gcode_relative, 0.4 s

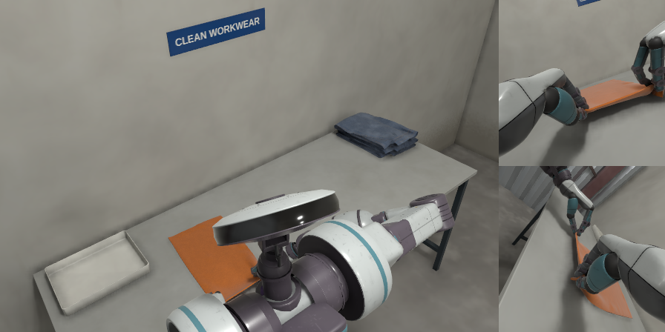R 464 -264 843, 37 14 -92, 28 93 25, 2, tips 19 45 153, 31 61 154, 6 73 155. L 468 -58 842, 59 -31 -74, -79 -2 -62, 0, tips 20 -50 153, 31 -64 155, 7 -62 154. Base. Camera -426 368 2176, 68 -45 -58, -58 -81 -4

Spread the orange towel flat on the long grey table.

T1 G91 G1 X0.0 Y-2.2 Z-0.2 A0.0 B0.0 C0.0 S48.7
T1 M100 (thumb) -2.2 -40.6 8.0
T1 M100 (index) 0.0 43.2 3.2
T1 M100 (middle) -0.2 26.2 2.4
T2 G91 G1 X-2.5 Y0.7 Z5.3 A0.0 B0.0 C0.0 S47.1
T2 M100 (thumb) -2.3 41.7 6.8
T2 M100 (index) 0.5 -38.6 4.1
T2 M100 (middle) 0.1 -29.9 2.2
